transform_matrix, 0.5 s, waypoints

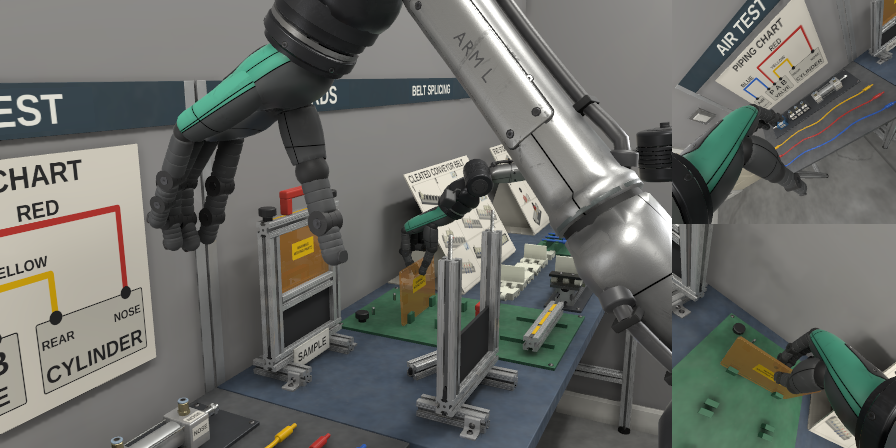R 621 -344 96, 5 0 -100, 100 1 5, 2, tips 15 38 125, 24 54 126, 6 55 126, -10 40 66, -21 39 60. L 380 460 359, 0 0 -100, -100 0 0, 96, tips 15 12 123, 21 -106 124, 4 -106 125, -13 -107 122, -28 -104 102. Base. Camera 105 806 465, 51 -83 -21, -85 -52 -2
right matrix: -0.013 0.998 0.053 0.621 1.000 0.013 -0.004 -0.344 -0.005 0.053 -0.999 0.096; gripper: 0.002; thumb: 0.015 0.038 0.125; index: 0.024 0.054 0.126; middle: 0.006 0.055 0.126; ring: -0.010 0.040 0.066; little: -0.021 0.039 0.060
left matrix: -0.001 -1.000 -0.002 0.380 -1.000 0.001 -0.001 0.460 0.001 0.002 -1.000 0.359; gripper: 0.096; thumb: 0.015 0.012 0.123; index: 0.021 -0.106 0.124; middle: 0.004 -0.106 0.125; ring: -0.013 -0.107 0.122; little: -0.028 -0.104 0.102
base: 0.000 0.000 0.000

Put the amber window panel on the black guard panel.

right matrix: -0.013 0.999 0.053 0.621 1.000 0.013 -0.005 -0.342 -0.005 0.053 -0.999 0.119; gripper: 0.000; thumb: 0.016 0.055 0.119; index: 0.022 0.049 0.123; middle: 0.006 0.048 0.122; ring: -0.010 0.040 0.061; little: -0.020 0.040 0.055
left matrix: -0.001 -1.000 -0.001 0.381 -1.000 0.001 -0.001 0.459 0.001 0.001 -1.000 0.359
